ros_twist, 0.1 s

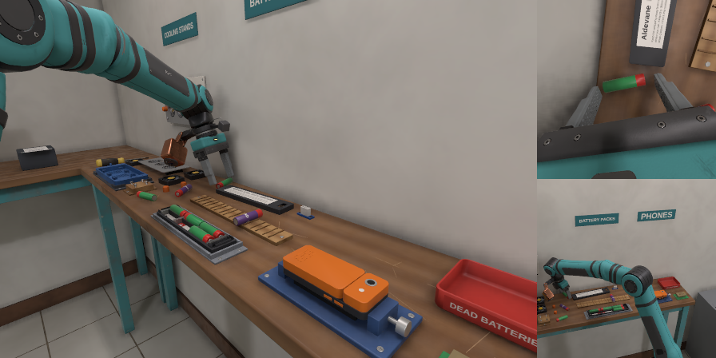R 649 557 31, 17 -26 -95, -83 -56 0, 80. Camera 343 -256 271, 48 83 -28, 86 -51 -4

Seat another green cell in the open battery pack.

twist: {linear: {x: -0.002, y: -0.003, z: -0.004}, angular: {x: 0.00, y: 0.00, z: 0.00}}
gripper: {position: 0.080}
